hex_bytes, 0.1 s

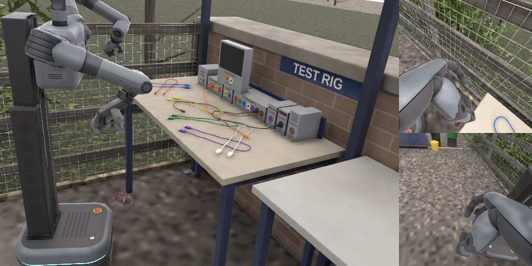R -291 577 1219, 10 88 -46, -99 14 6, 18, tips 17 22 108, 26 70 109, 6 44 75, -13 40 67. L -458 499 2165, 24 74 62, 96 -26 -7, 19, tips 17 -22 107, 26 -71 109, 6 -44 75, -13 -40 67. Base. Camera 1568, 3 41 91, 100 -7 0

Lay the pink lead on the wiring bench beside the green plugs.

800800800800800800CEA80080080080080080080080080080080080075973789582C7C07EDCDC800800800800800800800800800800800800800800800
